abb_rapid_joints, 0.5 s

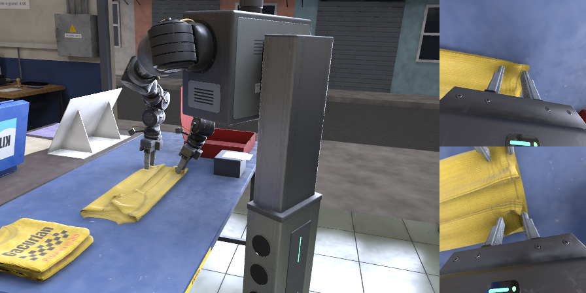R joints 69 22 -116 110 -44 -51 -44, 443 -92 819, 40 20 -90, 45 -89 0, 38. L joints 76 -18 -125 42 -60 6 5, 569 -28 817, 10 5 -99, 46 -89 0, 36. Torso joints 826. Base. Camera -610 822 1331, 65 -71 -28, -73 -68 4
T_ROB_R: MoveAbsJ [69.3,21.5,-115.5,110.4,-44.3,-50.6,-43.8], vmax, fine, tool0;
T_ROB_R: g_MoveTo 37.6;
T_ROB_L: MoveAbsJ [76.0,-18.0,-124.5,42.2,-59.7,5.8,4.6], vmax, fine, tool0;
T_ROB_L: g_MoveTo 36.1;
Set_torso [825.9];
Set_base [0.0,0.0,0.0];

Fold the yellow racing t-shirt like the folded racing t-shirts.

T_ROB_R: MoveAbsJ [68.9,20.3,-115.2,109.9,-45.5,-50.7,-42.4], vmax, fine, tool0;
T_ROB_R: g_MoveTo 17.3;
T_ROB_L: MoveAbsJ [76.1,-16.4,-123.9,44.5,-59.6,4.9,4.9], vmax, fine, tool0;
T_ROB_L: g_MoveTo 18.0;
